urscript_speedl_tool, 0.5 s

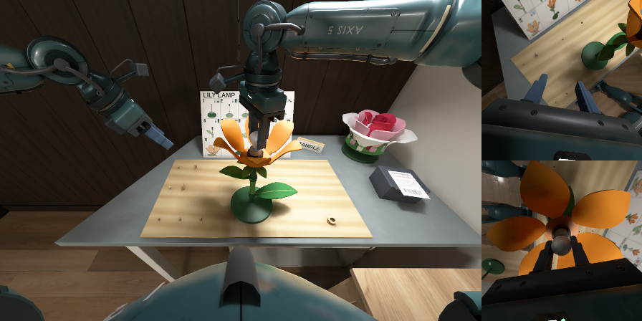R 40 223 326, 0 100 0, -41 0 91, 33. L -205 236 350, 36 89 30, 64 0 -77, 55. Base. Head 0 42. Camera 514, 0 67 74, 100 0 0

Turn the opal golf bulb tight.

speedl(in_tool([0.002, -0.004, 0.001, 0.00, 0.01, 2.15]), a=5) # right
rq_move(193) # right
speedl(in_tool([0.000, 0.000, 0.000, 0.00, 0.00, 0.00]), a=5) # left
rq_move(127) # left
set_base([0.000, 0.000, 0.000])
set_head([0.00, 0.00])
